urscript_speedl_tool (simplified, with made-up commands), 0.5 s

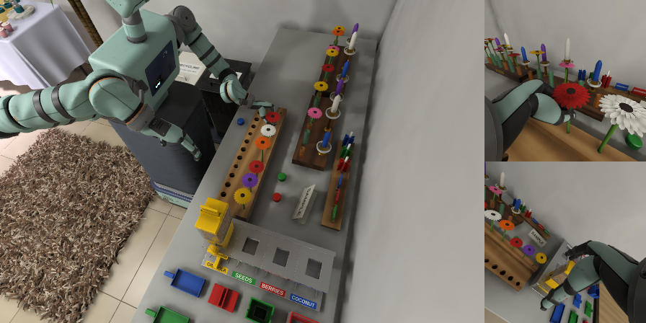R -193 507 372, 0 100 6, 92 2 -38, 81, tips 13 -10 103, 18 89 104, 3 90 105. L 63 767 668, 35 69 -63, -87 0 -49, 0, tips 13 -32 105, 18 -43 106, 4 -46 105. Base. Camera 898, -6 84 54, 100 7 0

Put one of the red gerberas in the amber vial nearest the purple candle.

right: speedl(in_tool([0.000, 0.000, 0.000, 0.00, 0.00, 0.00]), a=5)
right: rq_move(0)
right: set_thumb([0.000, 0.000, 0.000])
right: set_index([0.000, 0.000, 0.000])
right: set_middle([0.000, 0.000, 0.000])
left: speedl(in_tool([0.098, -0.113, -0.133, 0.18, -0.03, -0.18]), a=5)
left: rq_move(255)
left: set_thumb([0.000, 0.000, 0.000])
left: set_index([0.000, 0.000, 0.000])
left: set_middle([0.000, 0.000, 0.000])
set_base([0.000, 0.000, 0.000])
